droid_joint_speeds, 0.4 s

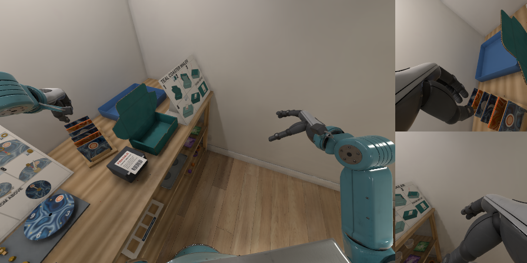R joints -2 21 26 139 35 -73 52, 441 -335 270, 54 50 -68, 77 -61 17, 96, tips 15 -12 123, 21 106 124, 4 106 125. L joints 116 63 -115 110 45 -64 66, 561 373 303, 19 24 -95, -96 -13 -23, 17, tips 15 -31 125, 21 -63 125, 4 -62 125. Torso joints 364. Base. Camera 129 -12 620, 68 -10 -73, -14 -99 0

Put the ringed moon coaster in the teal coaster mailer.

[0.00, 0.00, 0.00, 0.00, 0.00, 0.00, 0.00, 0.00, 0.000, 0.000, 0.000, 0.000, 0.000, 0.000, 0.000, 0.000, 0.000, -0.05, 0.22, 0.07, -0.10, -0.03, 0.15, 0.77, 0.82, 0.000, 0.000, 0.000, 0.000, 0.000, 0.000, 0.000, 0.000, 0.000, -0.001, 0.000, 0.000, 0.000]
